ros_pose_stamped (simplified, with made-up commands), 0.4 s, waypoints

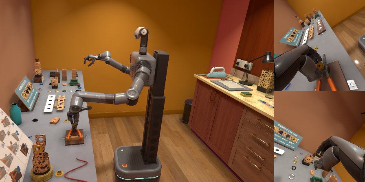R 527 -396 310, 57 -9 -82, 80 -14 58, 26, tips 16 25 124, 25 68 124, 6 68 124, -13 40 66. L 569 397 72, 0 1 -100, -37 93 1, 34, tips 18 -22 123, 26 -73 124, 6 -72 124, -13 -41 61. Base. Camera 423 1690 809, -19 -92 -34, -98 17 9
right_pose: {position: {x: 0.5268, y: -0.3959, z: 0.3099}, orientation: {x: 0.730, y: 0.613, z: 0.199, w: 0.228}}
right_gripper: {position: 0.0261}
right_thumb: {thumb_x: 0.0165, thumb_y: 0.0254, thumb_z: 0.1236}
right_index: {index_x: 0.0255, index_y: 0.0682, index_z: 0.1245}
right_middle: {middle_x: 0.0056, middle_y: 0.0678, middle_z: 0.1242}
right_ring: {ring_x: -0.0131, ring_y: 0.0405, ring_z: 0.0663}
left_pose: {position: {x: 0.5687, y: 0.3966, z: 0.0724}, orientation: {x: -0.188, y: 0.982, z: 0.003, w: 0.002}}
left_gripper: {position: 0.0341}
left_thumb: {thumb_x: 0.0179, thumb_y: -0.0216, thumb_z: 0.1232}
left_index: {index_x: 0.0259, index_y: -0.0726, index_z: 0.1244}
left_middle: {middle_x: 0.0056, middle_y: -0.0717, middle_z: 0.1237}
left_ring: {ring_x: -0.0133, ring_y: -0.0412, ring_z: 0.0608}
base: {forward: 0.0000, left: 0.0000, turn_left: 0.000}

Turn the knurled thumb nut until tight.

right_pose: {position: {x: 0.5268, y: -0.3969, z: 0.3097}, orientation: {x: 0.730, y: 0.613, z: 0.199, w: 0.227}}
right_gripper: {position: 0.0257}
right_thumb: {thumb_x: 0.0165, thumb_y: 0.0255, thumb_z: 0.1236}
right_index: {index_x: 0.0256, index_y: 0.0676, index_z: 0.1245}
right_ring: {ring_x: -0.0133, ring_y: 0.0403, ring_z: 0.0657}
left_pose: {position: {x: 0.5699, y: 0.3949, z: 0.0725}, orientation: {x: -0.213, y: 0.977, z: 0.002, w: 0.003}}
left_gripper: {position: 0.0347}
left_thumb: {thumb_x: 0.0172, thumb_y: -0.0213, thumb_z: 0.1232}
left_index: {index_x: 0.0256, index_y: -0.0720, index_z: 0.1244}
left_middle: {middle_x: 0.0056, middle_y: -0.0719, middle_z: 0.1245}
left_ring: {ring_x: -0.0132, ring_y: -0.0401, ring_z: 0.0661}
